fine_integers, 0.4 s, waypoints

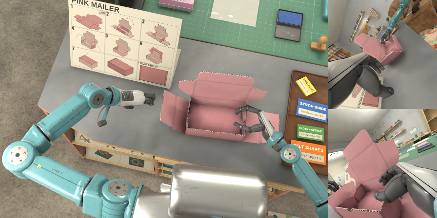R 489 -78 69, -3 97 -24, 99 6 13, 30, tips 15 25 124, 21 70 125, 4 70 126. L 449 278 100, 24 -15 -96, -36 91 -23, 59, tips 15 -10 124, 21 -84 125, 4 -83 125. Base. Camera -19 97 1283, 37 8 -93, 22 -97 1
48944,-7806,6906,-12772,-15096,-11591,3003,1514,2467,12381,2082,6961,12546,422,6978,12573,44873,27840,10023,-5707,28663,-2915,5858,1526,-993,12434,2107,-8362,12514,386,-8339,12515,0,0,0

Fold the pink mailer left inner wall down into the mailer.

48856,-7649,6056,-12744,-14915,-11500,3196,1004,2245,12351,2086,6964,12544,290,6925,12572,45714,27044,4915,-4413,28269,-4197,5875,1438,-996,12431,2159,-8342,12525,365,-8326,12496,-5,1,-1
